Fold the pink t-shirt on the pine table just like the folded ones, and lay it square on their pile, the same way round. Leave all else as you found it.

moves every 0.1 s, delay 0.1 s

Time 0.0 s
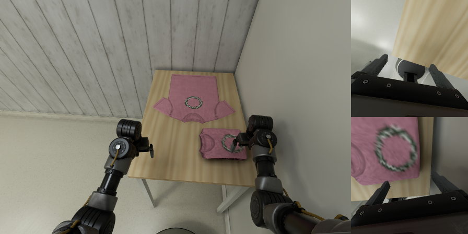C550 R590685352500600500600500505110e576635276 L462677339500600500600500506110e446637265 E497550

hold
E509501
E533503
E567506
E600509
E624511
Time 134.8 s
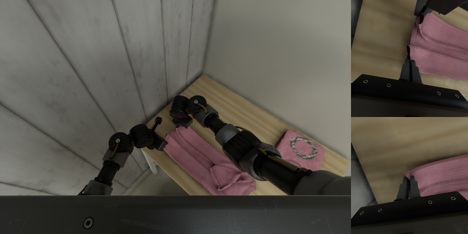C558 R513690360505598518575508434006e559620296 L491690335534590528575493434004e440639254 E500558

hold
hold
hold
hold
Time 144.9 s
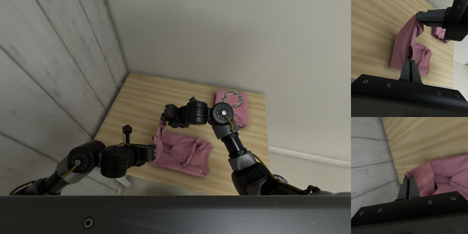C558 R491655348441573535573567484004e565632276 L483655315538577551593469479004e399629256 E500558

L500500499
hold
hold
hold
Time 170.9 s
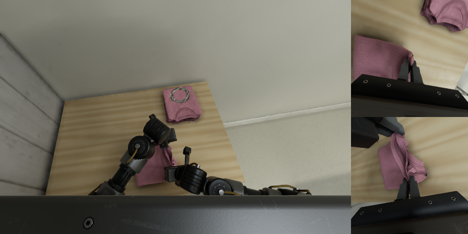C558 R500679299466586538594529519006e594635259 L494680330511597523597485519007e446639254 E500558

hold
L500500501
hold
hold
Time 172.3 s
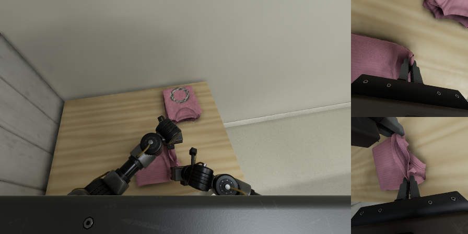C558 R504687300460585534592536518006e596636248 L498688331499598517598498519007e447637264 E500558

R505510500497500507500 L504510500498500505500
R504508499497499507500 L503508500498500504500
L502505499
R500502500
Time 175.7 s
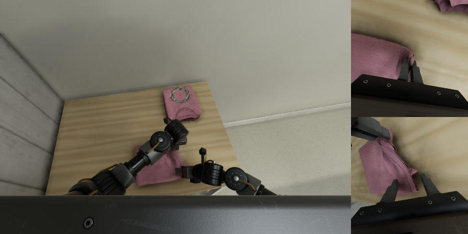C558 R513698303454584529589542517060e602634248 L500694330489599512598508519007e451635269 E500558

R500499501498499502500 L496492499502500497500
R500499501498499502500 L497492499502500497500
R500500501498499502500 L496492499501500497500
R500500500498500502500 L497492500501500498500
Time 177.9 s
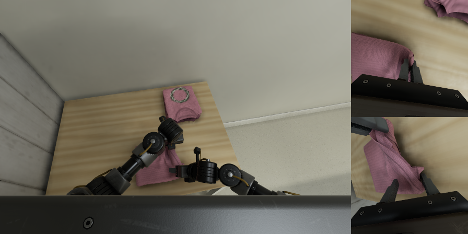C558 R507698302450583525587547517059e598635251 L498689330496599515598501519007e448636265 E500558

R504503501
hold
hold
hold
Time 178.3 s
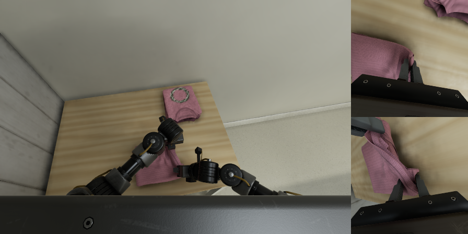C558 R508699303450583525587547517032e599635251 L498689330496599515598501519007e448636265 E500558

hold
R499501500500500500497
R499501499
R498501499
R498502499500500500497
R498502500500500500497
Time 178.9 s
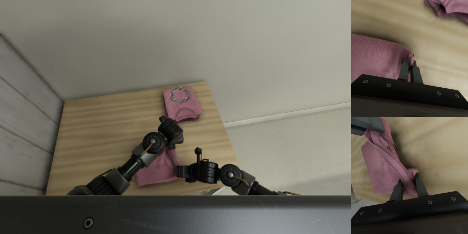C558 R508699302450583525587547517029e599635250 L498689330496599515598501519007e448636265 E500558

R499502500
R499501500500500500497
R499501500
R499501500500500500497
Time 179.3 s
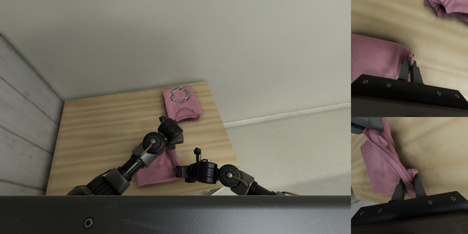C558 R507700302450583525587547517023e598636250 L498689330496599515598501519007e448636265 E500558

hold
R499500500500500500497
hold
R500500500500500500497
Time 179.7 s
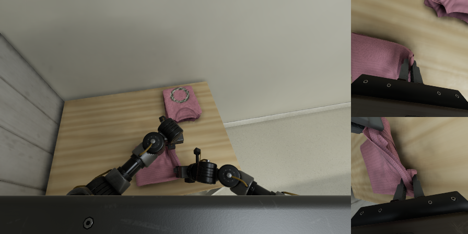C558 R507700302450583525587547517017e598636250 L498689330496599515598501519007e448636265 E500558

hold
R501500500500500500493
R500500500500500500493
hold
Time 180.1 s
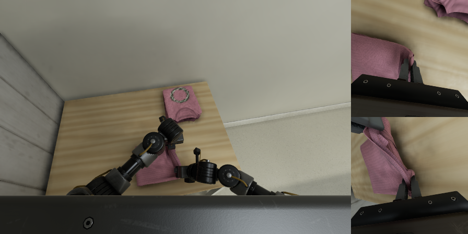C558 R507700302450583525587547517009e598636250 L498689330496599515598501519007e448636265 E500558

hold
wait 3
R499495499501500499500
R498489498501501498500 L500499500500500499500
R497485497502501497500
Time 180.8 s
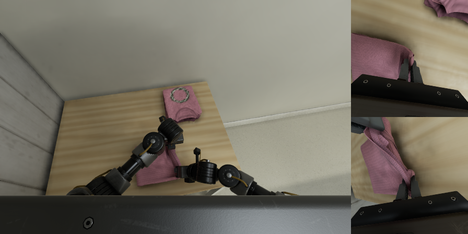C558 R507700302450583525587547517009e598636250 L498689330496599515598501519007e448636265 E500558

R496484497502501497500 L499498500500500498500
R495483497502500497500 L499497500
R494482498502500497500 L499496500501500498500
R493481498502501498500 L499495500502500497500
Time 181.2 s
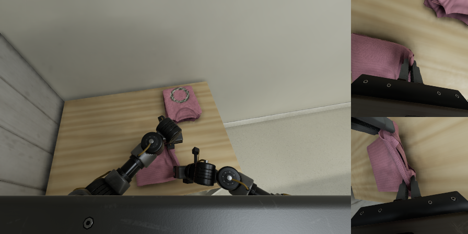C558 R506694301454584528589543517008e597636249 L498688330498599515598499519007e448637263 E500558

R493481498502501498500 L497493499503500495500
R493482498503501498500 L495490499503500494500
R493482498503501498500 L493487499503499494500
R493483498502501498500 L493485499503499494500
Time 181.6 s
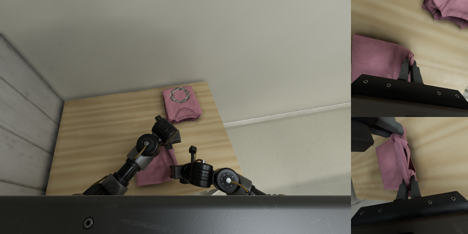C558 R503686300457585531590540518008e595637249 L497686330503598518598494519007e447638259 E500558

R493484499502501499500 L493485499503500494500
R493485499502500499500e498499510 L493485499503500495500
R494487499502500499500e498499511 L493486498503500496500
R496492500e499499507 L495491499
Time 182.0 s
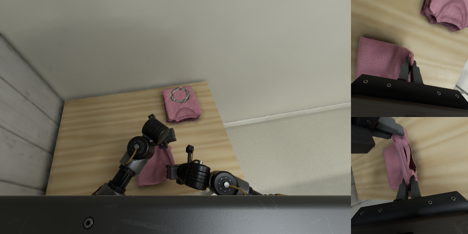C558 R500679300459585534591537518008e593637251 L494679330512597523597483519007e448639252 E500558

hold
R500499500 L500500500
hold
hold
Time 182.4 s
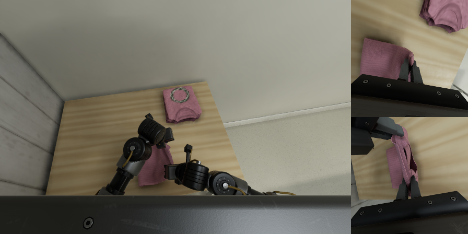C558 R499677300460585535592536518008e593637253 L492677329514596524596481519007e448639250 E500558

L500500500500500499500
hold
Re504497512
Re509492529
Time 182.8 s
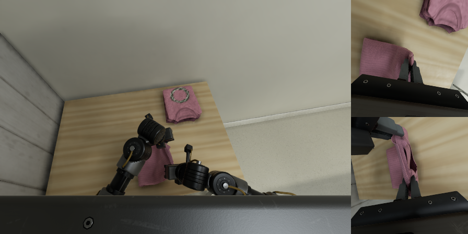C558 R499677300460585535591536518008e593637253 L492677329515596524596481519007e449639249 E500558

R500500501e511488541
Re509485544
Re506483544
Re503481543
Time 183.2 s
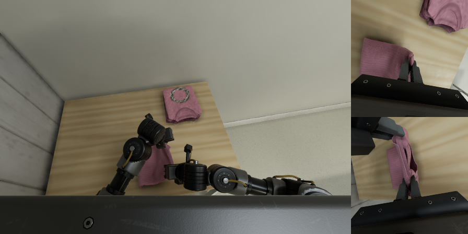C558 R498676300460584536592536518008e597632267 L492677329514596524596481519007e448639249 E500558

Re499480543
Re496478543
Re492476543
Re489474542
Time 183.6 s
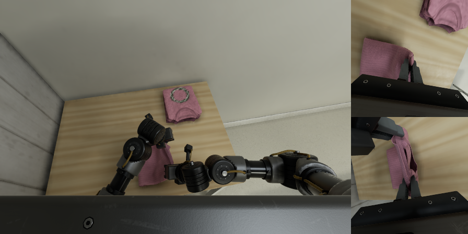C558 R499676300460584536592536518008e597623286 L492677329514596524596481519007e448639249 E500558

Re485472541
Re481471539
R500500499e478469538
R498498499e477474530 L498497500501499500500
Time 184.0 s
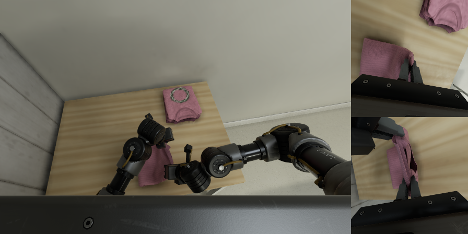C558 R498676300460584536591536518008e591612304 L492677329514596524596481519007e448639249 E500558

R492492499501499500500e481487516 L492491500503498498500
R487487499502499501500e486498504 L486486500504497497500
R484484499502499501500e489505498 L484484499505497497500
R484482501503499501500e490508494 L484483501506496497500
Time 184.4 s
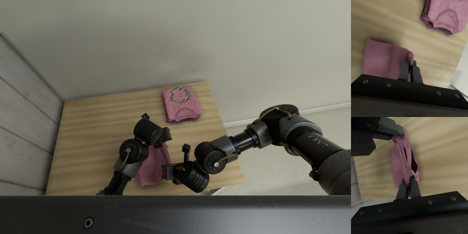C558 R496674299459584536591536519008e584605311 L489674329516595528595478521007e448640246 E500558

R486482503503499501500e494512491 L484483503506496497500
R489482505503498501500e495511492 L485482505506496497500
R492482506503497500500e495509493 L486481505506495496500
R494480508503496499500e493509494 L487480506506494496500
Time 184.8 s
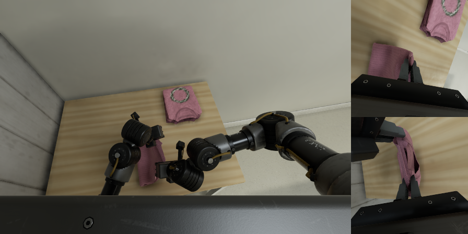C558 R490666301457581539590537523008e581609309 L483666330518591536593472524007e447640241 E500558

R496478510503494498500e487509493 L487479508506492496500
R497477514504492496500e479499504 L486478511505490496500
R498477519504491494500e476478523 L485476514505488495500
R498477522504490493500e478456536 L486476517505488494500e497500509
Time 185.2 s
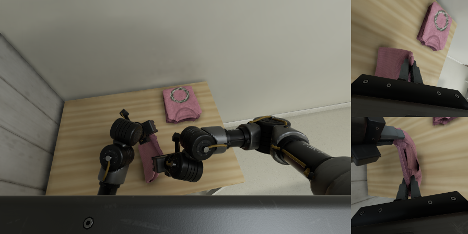C558 R488657305455581539589534532008e576611308 L477658334519587545588465531007e447640240 E500558

R499478524504490493500e486447539 L487478518505488495500e494500512
R500481523504490493500e492448533 L490480518505488495500e489500515
R501484523504490493500e497454525 L493484518504489495500e482500518
R501487523505489493500e500462519 L496487518503489495500e482499520
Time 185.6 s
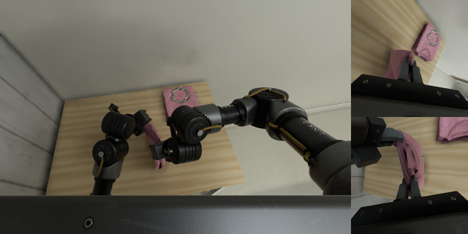C558 R488649314457582537585523546008e569592321 L472649340517582554579456543007e445640244 E500558

R502489525506489492500e503471513 L498489519502490496500e483498522
R505490527506489492500e505478508 L500490520502490496500
R507491528506490491500e507481508 L501491520501490495500
R510492530506490491500e508482506 L502491520501490496500
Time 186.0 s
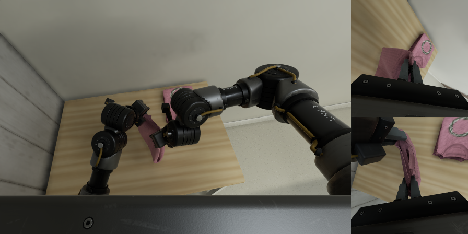C558 R489644324460584538579510561008e571579328 L471644348514580559569449552007e440639253 E500558

R511492530506489491500e511484505 L502492520502491496500
R513493530506489491500e513486504 L502493521502491496500
R514493531507489491500e514485504 L503494521501490495500
R515494531507489492500e514486502 L505494522501490495500
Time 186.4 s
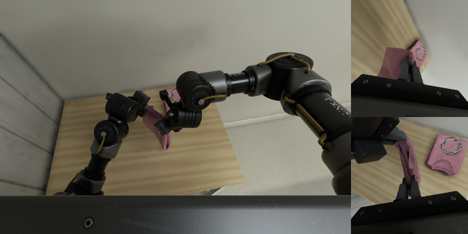C558 R493640336465585539569495573008e575572330 L472640357511578562558444560007e433637264 E500558

R516495532507489492500 L505495522501490496500
R515496532507489491500e512495500 L506495521501490496500
R514497532507489491500e512496500 L505496521501490495500
R512497530507490492500e512494501 L505497521501491495500
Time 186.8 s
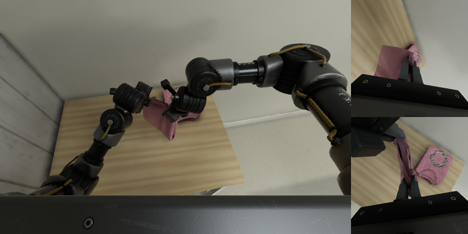C558 R499638350469585542554479581008e580568330 L473638366506576564545440567007e428632276 E500558

R513497530507491494500e513493500 L505498520501492496500
R513498530507491495500e514495499 L507498520501493496500
R514498531507491496500e515496498 L508498520501493496500
R514498531507491496500e514496498 L510498521501493497500
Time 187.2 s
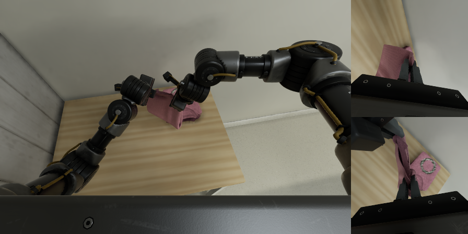C558 R504638361471584546542468585008e585566330 L475638374503575566534438570007e429628284 E500558

R513498530507491496500e514494499 L510498520501493497500
R512498530507492496500 L510498520501493496500
R512498529507492496500 L510498519500493496500
R513499529507492496500 L510498519500493497500
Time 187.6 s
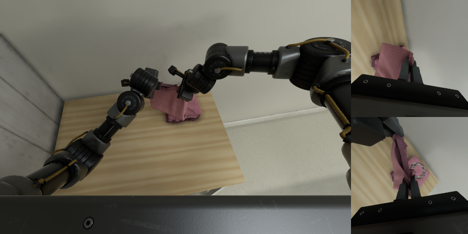C558 R509637375470581551527456586008e590563330 L480637384500574567522435573007e432623292 E500558

R513499529507492496500 L510498519501493497500
R512499529507492496500 L510499520501493497500
R511499528507492496500 L510499519501493497500
R510499528507492497500e503496500 L509499519501494497500
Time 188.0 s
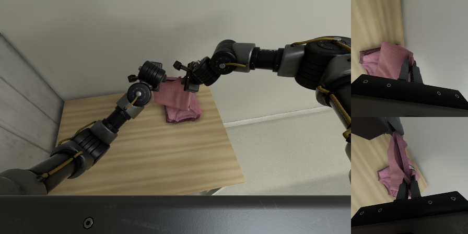C558 R514637387468578555514447584008e593563329 L484637392496574567512434574007e438618299 E500558

R509499527506492498500 L508499519501494497500
R509499527505493499500 L508500518501494498500
R509500526504493499500 L508499518501494499500
R509501525504493500500 L508500518501494499500
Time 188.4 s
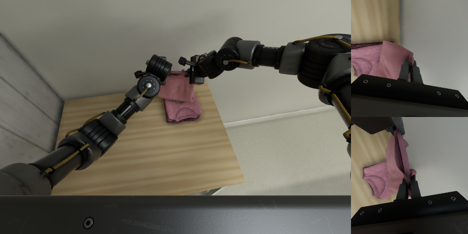C558 R518636399465574557503440580008e594562329 L488637400493574567503433574007e445613304 E500558

R507500525504494500500 L508500518501494499500
R507501524504494500500 L507501517501494499500
R506500524504494500500 L507501517501494499500
R506501523504494500500 L507500516502495499500
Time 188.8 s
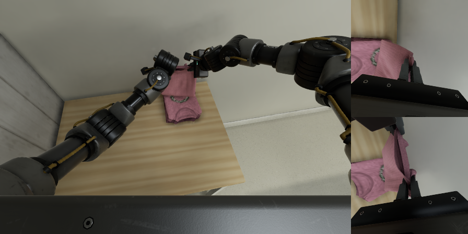C558 R521637408460572557496436577008e591563330 L490637407488573567497432573007e452607309 E500558

R505500522503495500500 L507500516502495499500
R505501522503495500500 L506501515501495499500
R505501521503495500500 L506500515501495499500
R505501517503495500500 L505500513501496499500
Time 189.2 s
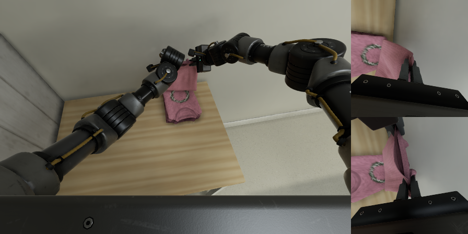C558 R523637418455569557490433573008e586565330 L493637414484572568490431572007e461600313 E500558

R503500509
hold
hold
hold
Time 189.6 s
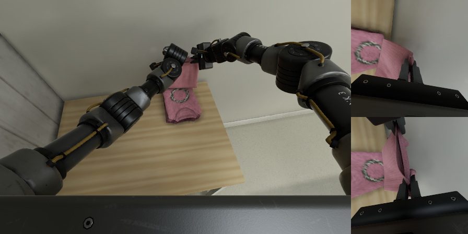C558 R525638424452567556486431571008e581567330 L495638418482572567486430570007e466596314 E500558

hold
hold
hold
L500500500
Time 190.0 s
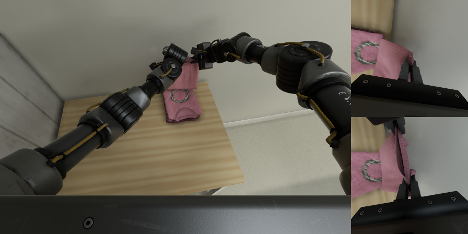C558 R525638424452567557486431571008e582567330 L495638418482572567486430570007e466596315 E500558

hold
hold
hold
hold
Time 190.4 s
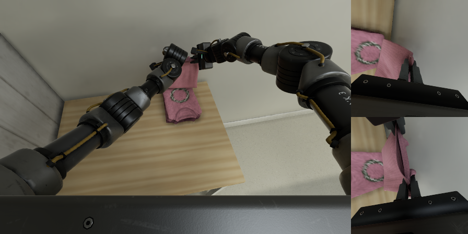C558 R525638424452567557486431571008e582567331 L495638418482572567486430570007e466596315 E500558

hold
hold
hold
hold
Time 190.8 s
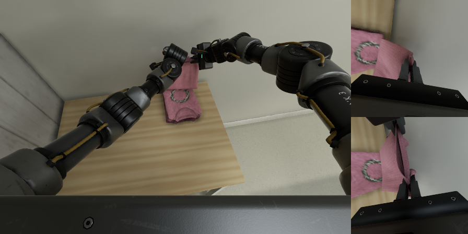C558 R525638424452567557486431571008e582567330 L495638418482572567486430570007e466596315 E500558

hold
hold
hold
hold
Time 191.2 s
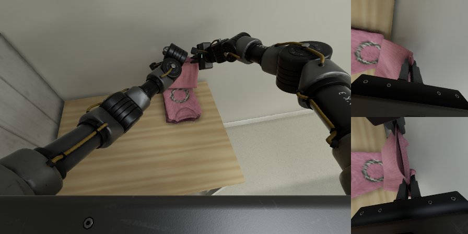C558 R525638424452567557486431571008e582567330 L495638418482572567486430570007e466596315 E500558

hold
hold
hold
hold
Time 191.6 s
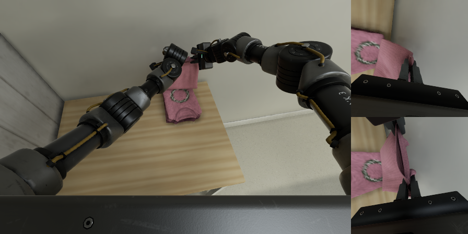C558 R525638424452567557486431571008e582567330 L495638418482572567486430570007e466596315 E500558

hold
Le498501502
Re501499501 Le497503502
Re503500502 Le497507502
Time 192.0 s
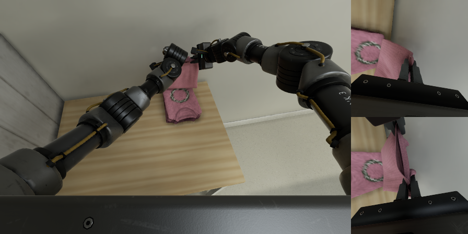C558 R525637424452567557486431571008e582567331 L495637418482572567486430570007e465595315 E500558

Re504502502 Le497510502
R500500500e506504501 Le497512503
Re506504502 Le497513504
Re507505502 L500499500500499500500e497515504
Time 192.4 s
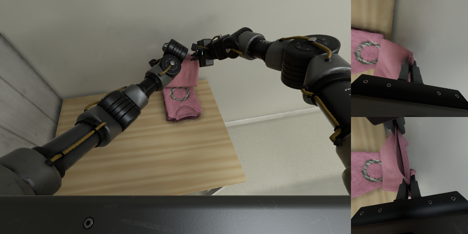C558 R525633424452567557486431571008e583563331 L495633418482572567486430570007e464594315 E500558

Re507506501 Le497516504
Re507506501 Le497517504
Re506507501 Le497516504
Re506507501 Le497516504
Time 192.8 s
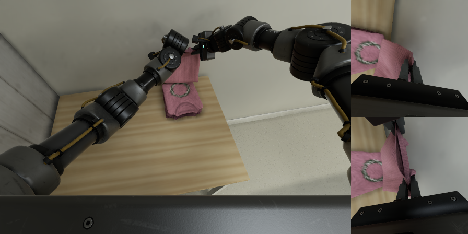C558 R525624424452567557486430571008e586556332 L495624418481572567486430570007e463592317 E500558

Re505507500 Le498515504
Re504507500 Le498515504
Re504507500 Le498513504
Re503507500 Le499512504
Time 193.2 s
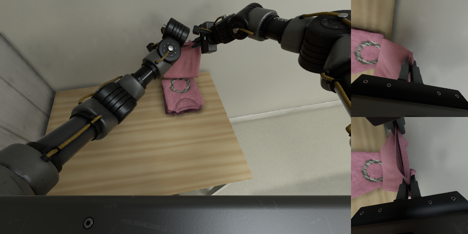C558 R525614424452567557486431571008e588550332 L495614418481572567486430570007e462589319 E500558

Re502506500 Le499511503
Re502506500 Le500510503
Re501505500 L499500500e500508502
Le500506501
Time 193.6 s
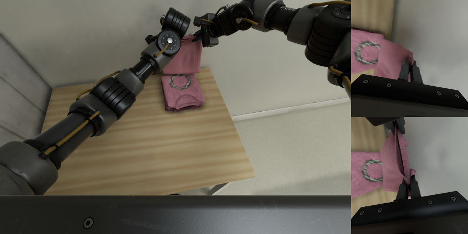C558 R525607424452567557486431571008e589545332 L495607418481572567486430570007e461587321 E500558

R500500500 L500501499
hold
hold
hold
hold
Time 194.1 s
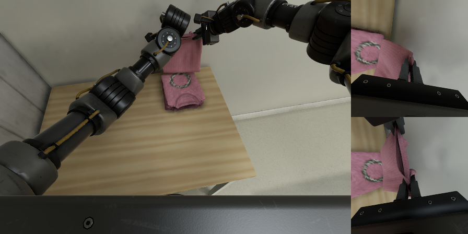C558 R525606424452567557486431571008e590545332 L495606418481572567486430570007e461587321 E500558

L500500500
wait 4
R499501502501499500500 L499501501
R498502504502498500500 L499501503501499500500
R497502506503498501500 L498502504502498500500
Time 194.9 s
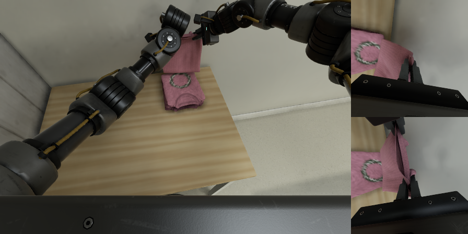C558 R525606424452567557486430570008e589545332 L494606418481572567486430570007e461587321 E500558

R497502507503498501500 L498502504502497500500
R498502507503497501500 L498503504502497500500
R497503507503497501500 L499502505502497500500
R497503508504497501500 L498502505502497500500
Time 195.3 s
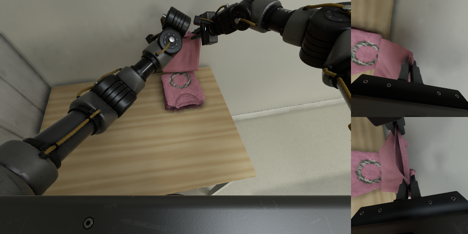C558 R524607427449564557484428567008e587548332 L494607420479570568484429568007e462586321 E500558

R497503508504497501500 L498502505502497500500
R497503509504497501500 L498503505502497501500
R497503508504497501500 L498503505502497501500
R496502508504497501500 L498503505502497500500
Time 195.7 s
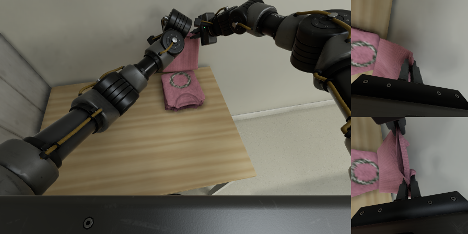C558 R523609430446561558482424563008e584551332 L493608422475568569481427566007e464584322 E500558

R497502508503497501500 L498502505502498500500
R497503508503497501500 L499502504503498500500
R497503507503498500500 L498502504502498500500
R497502506503498500500 L498503504502498500500
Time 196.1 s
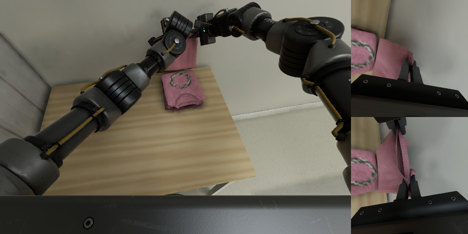C558 R521610434442557558481421558008e579555333 L492610424472565570479424562007e466582322 E500558

R498501505503498501500 L499501503501498500500
R499501503 L499501501501498500500
hold
L500500500
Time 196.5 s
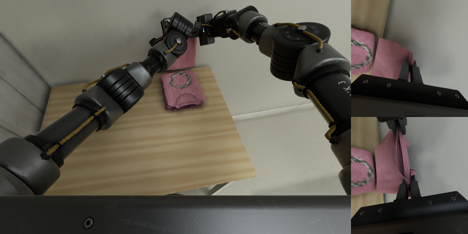C558 R520611436440555559480419555008e574558333 L492611426470564571478424561007e468581322 E500558

R500500500
hold
hold
hold
hold
